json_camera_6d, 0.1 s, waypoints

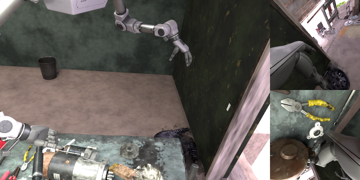R -307 234 798, 93 36 8, -16 20 97, 7, tips 15 31 124, 22 63 126, 5 43 73, -11 40 65, -27 38 58. L 283 -181 1244, -7 83 55, -88 -31 35, 96, tips 15 12 123, 26 -105 124, 5 -106 125, -16 -106 122, -40 -102 103. Base. Camera 706, 7 -83 -55
{"right": {"position": [-0.307, 0.234, 0.798], "rotation": [-0.335, 0.910, -0.246, -0.162, 0.201, 0.966], "gripper": 0.007, "thumb": [0.015, 0.031, 0.124], "index": [0.022, 0.063, 0.126], "middle": [0.005, 0.043, 0.073], "ring": [-0.011, 0.040, 0.065], "little": [-0.027, 0.038, 0.058]}, "left": {"position": [0.283, -0.181, 1.244], "rotation": [-0.461, 0.465, -0.756, -0.884, -0.309, 0.350], "gripper": 0.096, "thumb": [0.015, 0.012, 0.123], "index": [0.026, -0.105, 0.124], "middle": [0.005, -0.106, 0.125], "ring": [-0.016, -0.106, 0.122], "little": [-0.040, -0.102, 0.103]}, "base": [0.000, 0.000, 0.000]}

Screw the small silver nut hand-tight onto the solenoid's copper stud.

{"right": {"position": [-0.307, 0.238, 0.796], "rotation": [-0.322, 0.765, -0.558, -0.298, 0.477, 0.827], "gripper": 0.007, "thumb": [0.015, 0.031, 0.124], "index": [0.021, 0.063, 0.126], "middle": [0.005, 0.044, 0.074], "ring": [-0.011, 0.040, 0.066], "little": [-0.027, 0.038, 0.059]}, "left": {"position": [0.283, -0.181, 1.244], "rotation": [-0.461, 0.466, -0.755, -0.885, -0.308, 0.350], "gripper": 0.096, "thumb": [0.015, 0.012, 0.123], "index": [0.026, -0.105, 0.124], "middle": [0.005, -0.106, 0.125], "ring": [-0.016, -0.106, 0.122], "little": [-0.040, -0.102, 0.103]}, "base": [0.000, 0.000, 0.000]}
